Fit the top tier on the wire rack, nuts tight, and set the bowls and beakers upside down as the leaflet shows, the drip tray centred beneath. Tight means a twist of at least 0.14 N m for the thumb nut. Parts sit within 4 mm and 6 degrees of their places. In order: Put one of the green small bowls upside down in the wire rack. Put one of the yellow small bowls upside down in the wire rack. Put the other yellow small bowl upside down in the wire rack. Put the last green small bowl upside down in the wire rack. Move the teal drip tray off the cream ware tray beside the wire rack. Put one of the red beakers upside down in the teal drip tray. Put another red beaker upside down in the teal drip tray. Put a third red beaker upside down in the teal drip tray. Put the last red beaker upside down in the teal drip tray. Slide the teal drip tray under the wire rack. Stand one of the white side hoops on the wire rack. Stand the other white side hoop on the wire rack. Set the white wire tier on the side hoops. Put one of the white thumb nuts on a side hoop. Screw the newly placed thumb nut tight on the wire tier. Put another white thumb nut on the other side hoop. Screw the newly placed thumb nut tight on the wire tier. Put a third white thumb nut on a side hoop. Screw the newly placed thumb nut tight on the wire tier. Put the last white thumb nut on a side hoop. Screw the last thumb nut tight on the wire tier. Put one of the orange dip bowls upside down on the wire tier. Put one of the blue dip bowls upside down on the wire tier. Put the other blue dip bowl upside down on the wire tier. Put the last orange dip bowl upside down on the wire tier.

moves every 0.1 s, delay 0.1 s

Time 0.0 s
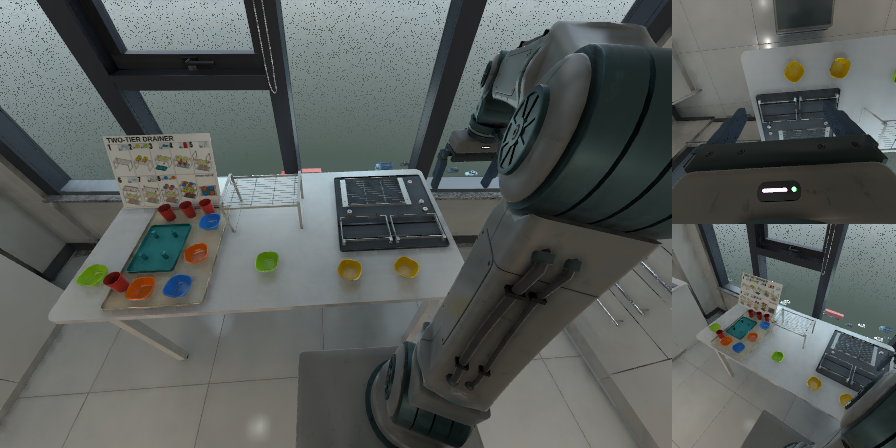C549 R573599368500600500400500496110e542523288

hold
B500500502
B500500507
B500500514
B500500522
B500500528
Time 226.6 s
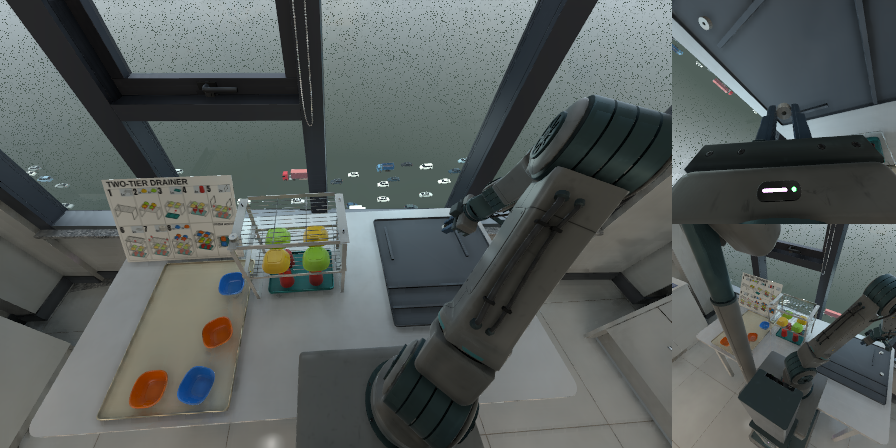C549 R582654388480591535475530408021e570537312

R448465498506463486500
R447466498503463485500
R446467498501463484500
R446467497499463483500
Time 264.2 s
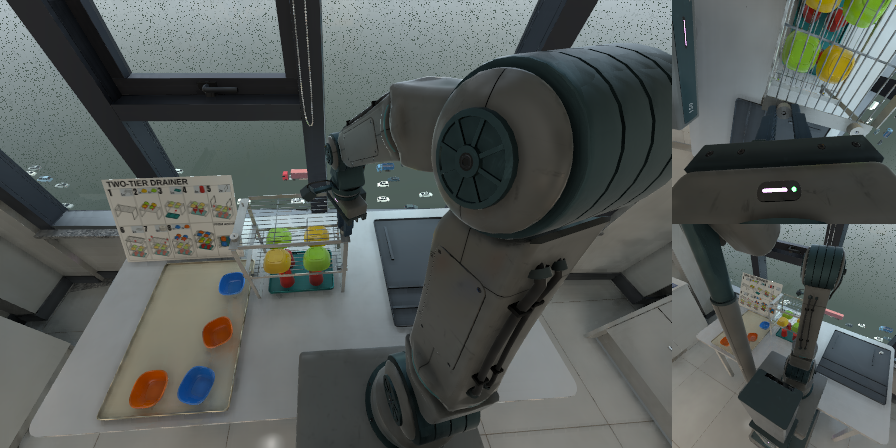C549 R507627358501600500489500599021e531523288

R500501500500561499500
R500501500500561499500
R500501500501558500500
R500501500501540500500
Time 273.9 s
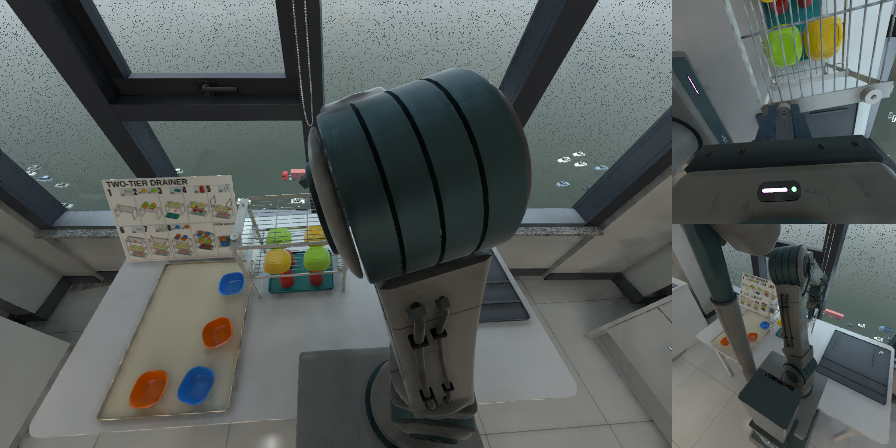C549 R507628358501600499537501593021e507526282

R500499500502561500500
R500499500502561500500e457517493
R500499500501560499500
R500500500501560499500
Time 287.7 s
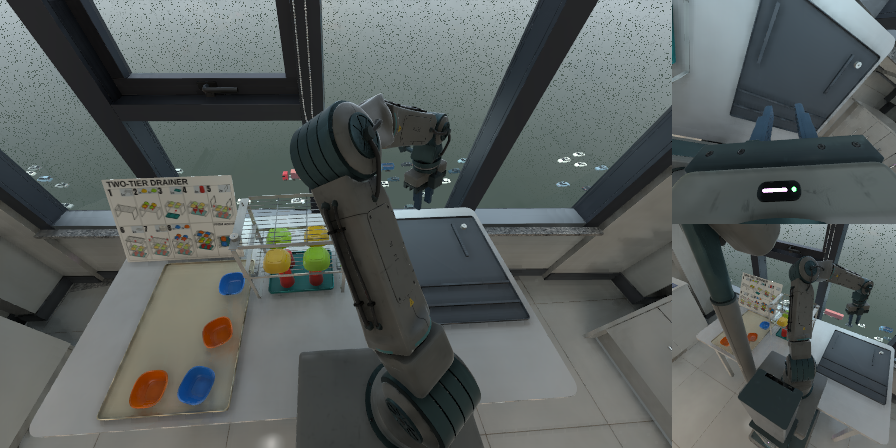C549 R574636391517598495576490565031e508550333

R549528526497471503500
R549530527497469504500
R548531526497467505500
R547532525497466506500e553528525
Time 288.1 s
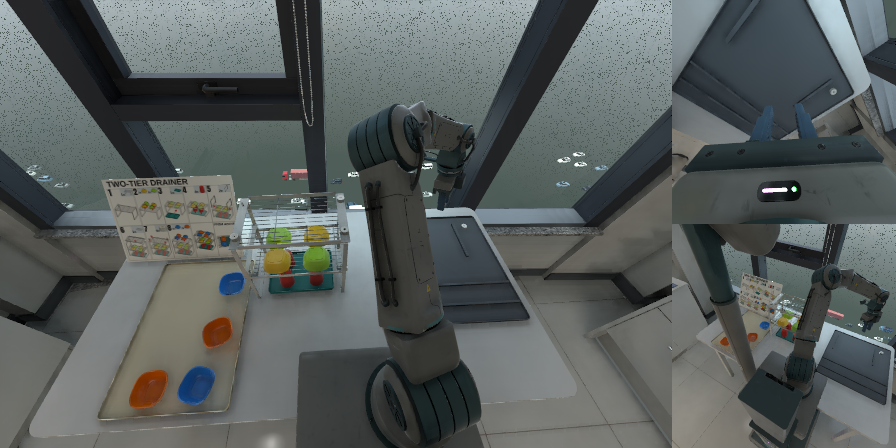C549 R592646401515599496546497589031e529559346

R546534524498466506500e553532522
R545536524499466506500
R544538523500467505500
R542540521500468505500
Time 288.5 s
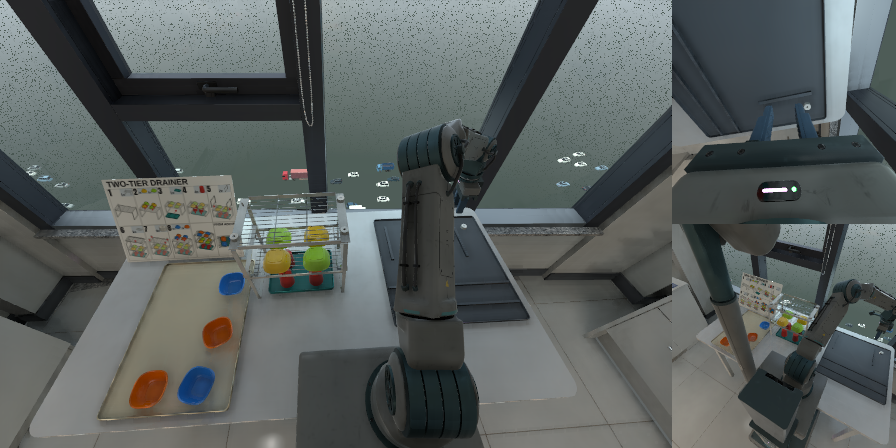C549 R612661411508600498499502600031e553574354

R539541519500471505500
R535541517500474504500
R527537513501480503500
R518530509501486502500
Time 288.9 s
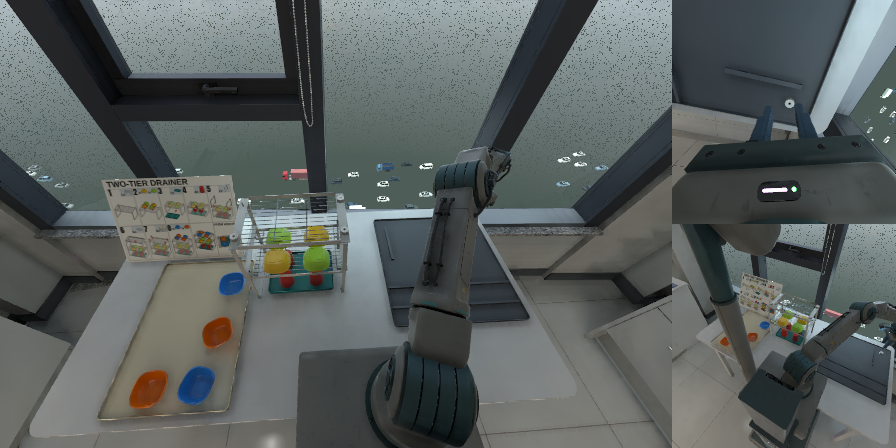C549 R629679419502600499457502590031e573596356

R510522505501491501500
R506516503501494501500
R502508502
R501503501500499500500
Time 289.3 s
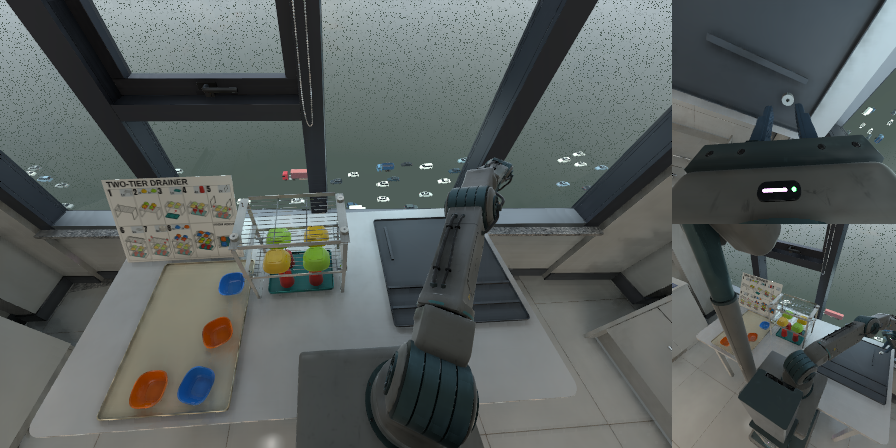C549 R633686421501600500448501586031e579605355

hold
hold
hold
R498506501
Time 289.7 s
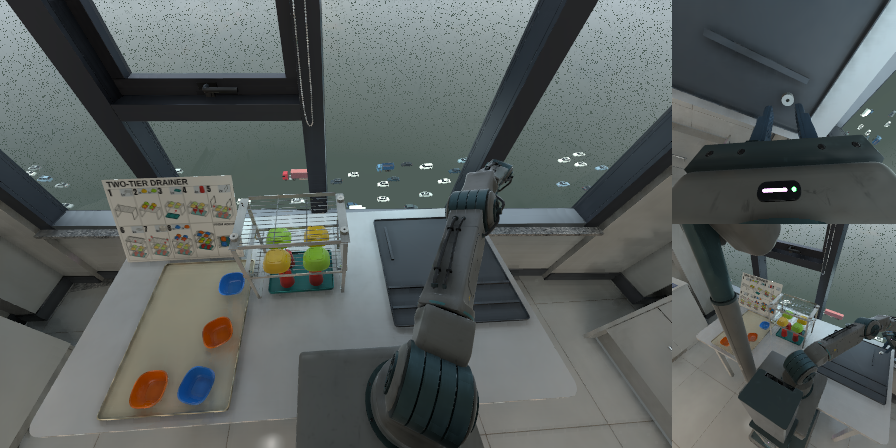C549 R633686421501600500448501585031e579606355

R497513502
R497518503
R498518503501499500500
R498516501
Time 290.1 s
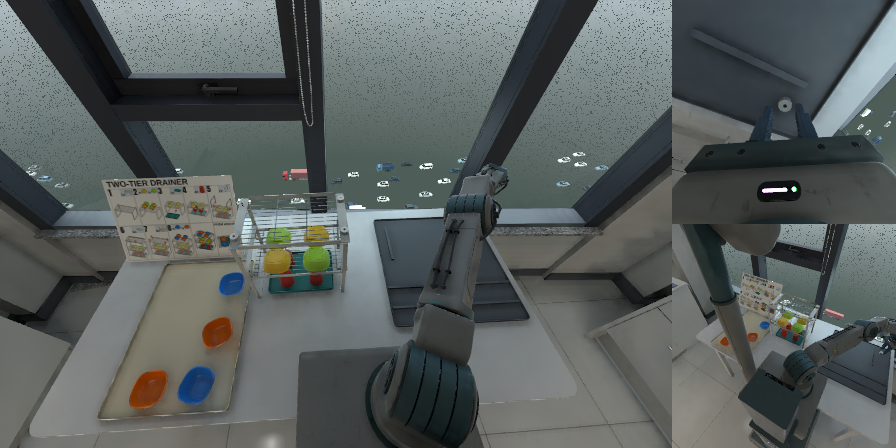C549 R632693422501600500448501585031e580611355

R499513500
R500508500
hold
hold
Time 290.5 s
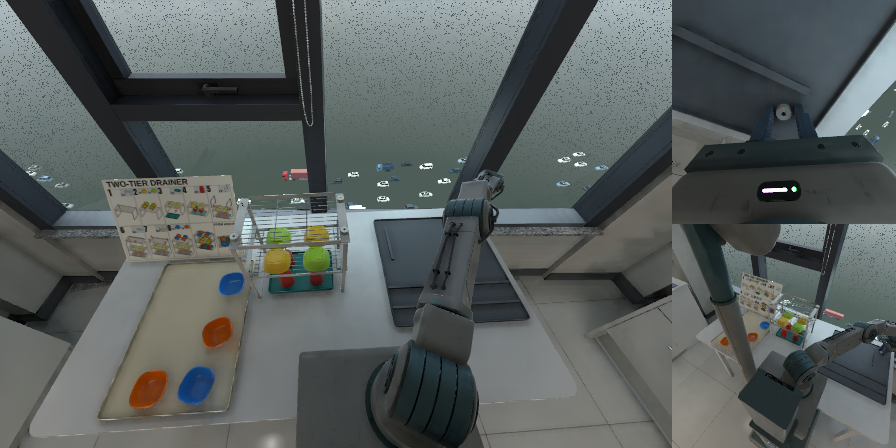C549 R632696422501600500447500585031e580613355

hold
R500500500500500500469
hold
hold
hold
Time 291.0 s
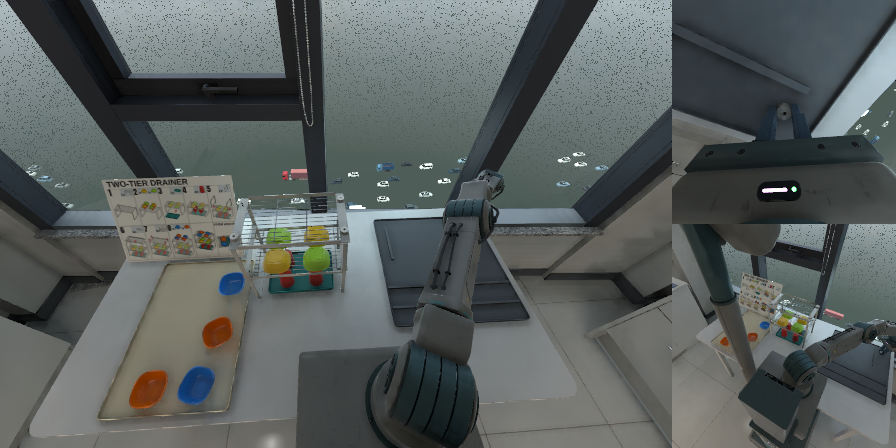C549 R632696422501600500447500585020e580613355

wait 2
R500493500
R499486500
R495476499500495500500
R488468497500489501500
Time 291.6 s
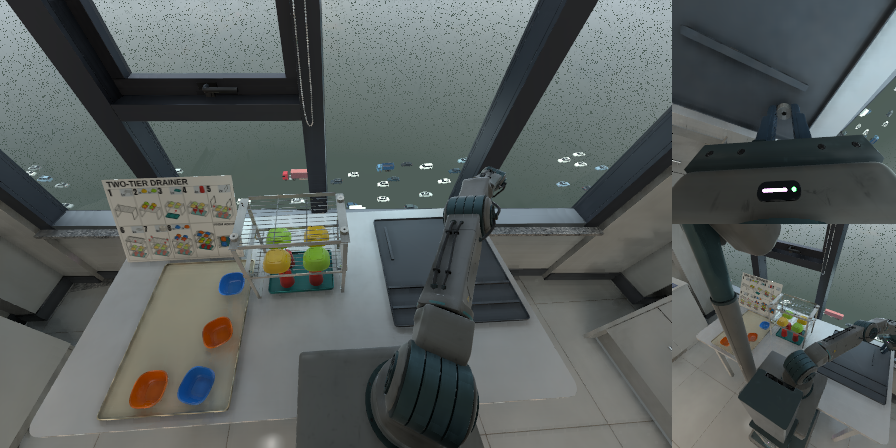C549 R630689422501600501443500582020e578608355

R477460495500481501500
R467457492500474501500
R459456491500469501500e467442495
R455457490501465501500
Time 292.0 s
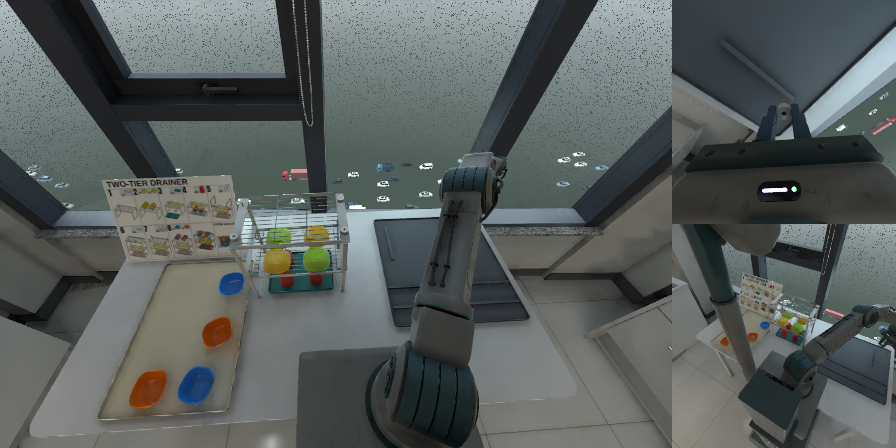C549 R616671418499600502416498554020e567584355

R452460490501463501500
R450463490501462502500
R450466490501461502500
R450467490502461501500
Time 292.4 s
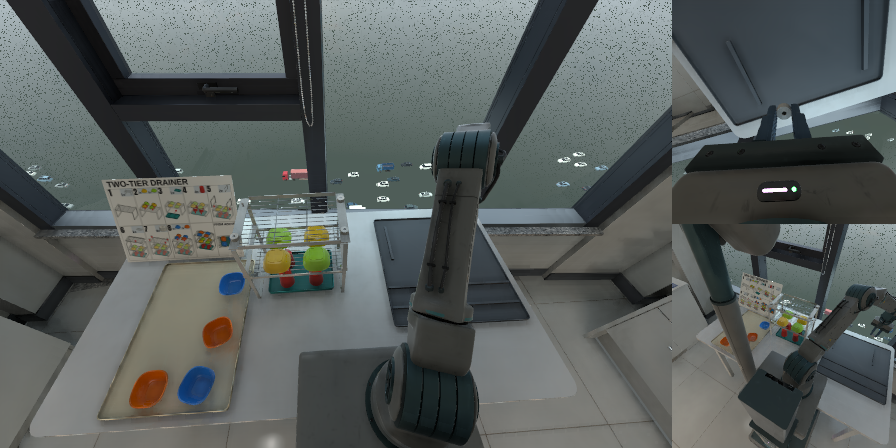C549 R597658414496600502400496507020e556563347

R449468490502461501500
R447469490503462501500
R447471490503462501500
R446471490503461501500
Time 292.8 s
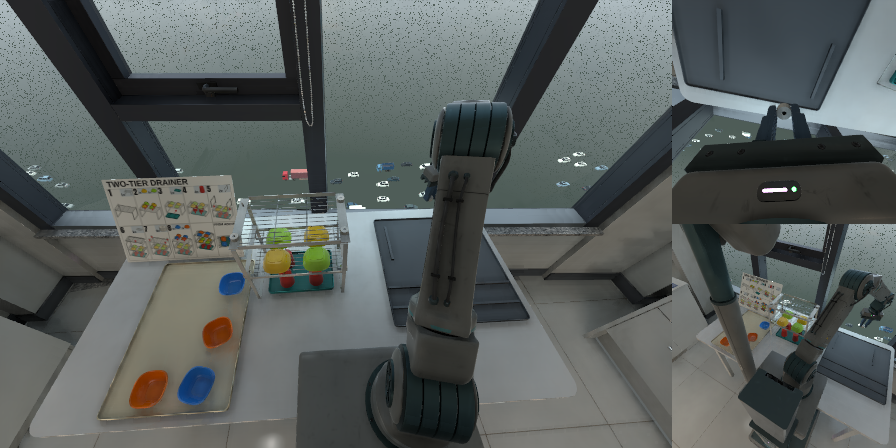C549 R575645410494600504413497452020e548548336

R446472490504461501500
R445473490504462500500
R444474489504463500500
R443475489504463500500e484483477
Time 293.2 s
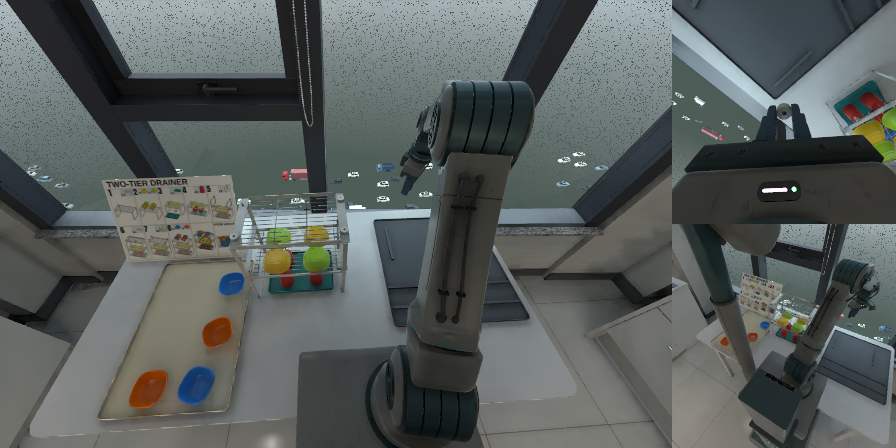C549 R551633406491599506453501412020e543538325

R443476489505463499500
R442476489505463499500
R442478489504463499500
R443479489504463498500
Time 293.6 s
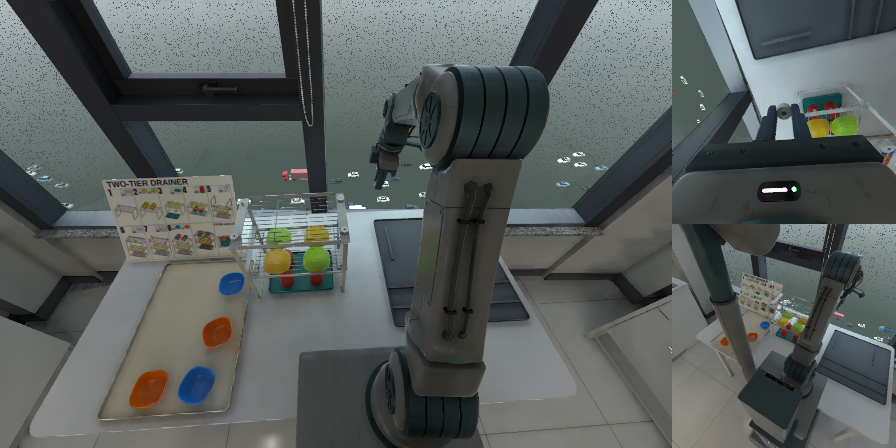C549 R523623400489599507513508401020e536533316

R442480489504462497500
R441481488503462497500
R441482489503462498500
R442484489503462497500
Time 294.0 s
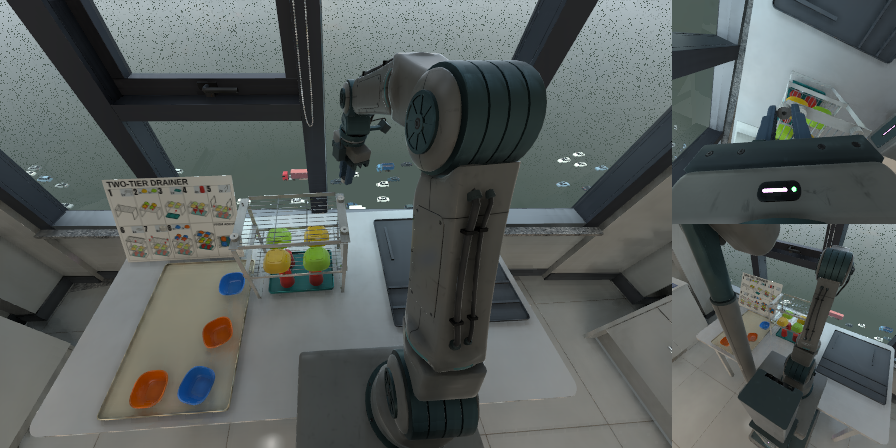C549 R499615396490599506565511425020e531531313

R442486488503462497500
R441488487502462497500
R441489488501462496500
R440491488501462496500
